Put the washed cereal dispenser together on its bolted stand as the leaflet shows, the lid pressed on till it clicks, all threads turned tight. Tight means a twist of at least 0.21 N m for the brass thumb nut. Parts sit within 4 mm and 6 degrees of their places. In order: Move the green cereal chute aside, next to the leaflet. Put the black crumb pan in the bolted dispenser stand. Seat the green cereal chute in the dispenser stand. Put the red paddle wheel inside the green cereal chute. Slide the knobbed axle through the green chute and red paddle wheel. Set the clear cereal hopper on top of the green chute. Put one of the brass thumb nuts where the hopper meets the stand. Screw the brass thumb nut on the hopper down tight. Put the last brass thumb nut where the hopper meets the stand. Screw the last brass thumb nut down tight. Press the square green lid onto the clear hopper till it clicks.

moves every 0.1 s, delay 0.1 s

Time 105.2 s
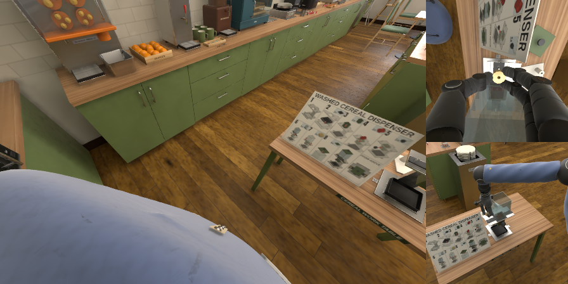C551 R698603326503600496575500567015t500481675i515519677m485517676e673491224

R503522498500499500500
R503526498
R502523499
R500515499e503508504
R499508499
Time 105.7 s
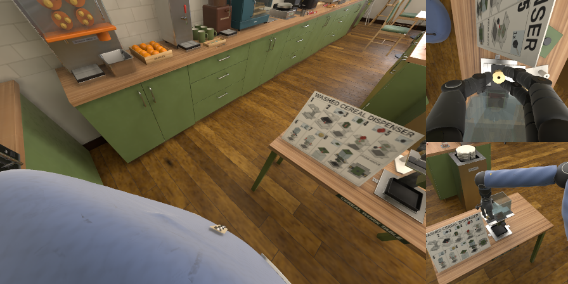C551 R700616325503600496574501567015t500481675i515519677m485517676e675497225

R498504500
R499504499
hold
R500500498
R500499498
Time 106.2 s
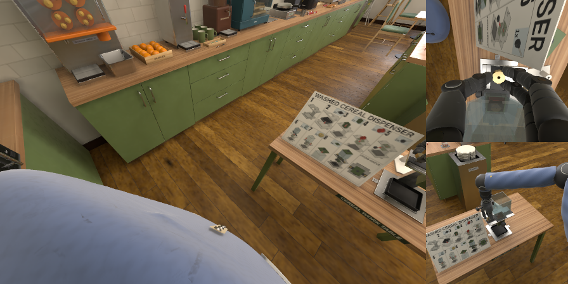C551 R700618325503600496574500567015t500481675i515519677m485517676e676498225

R500498498
hold
R499499499
R498500500
R497501501
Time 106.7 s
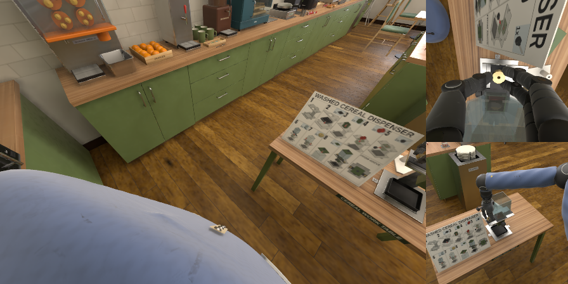C551 R701619324503600496574500567015t500481675i515519677m485517676e676499225

hold
hold
hold
R498500500
R498502500
R498502501
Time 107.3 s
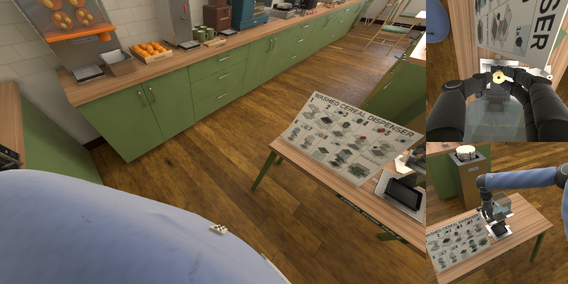C551 R700619324503600496574500567015t500481675i515519677m485517676e676499225

R498502501
hold
hold
hold
Rt500512496i500488496m500493498
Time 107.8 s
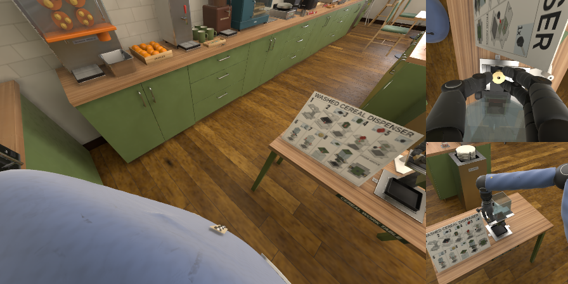C551 R700621324503600496574500567015t500481675i515519677m485517676e676500226

Rt500504499i500496499m500497500
Rt500499500i500501500m500501500
Rt500498499i500503500m500502499
Rt500497499i500504500m500503499
Rt500496500i500505500m500504500
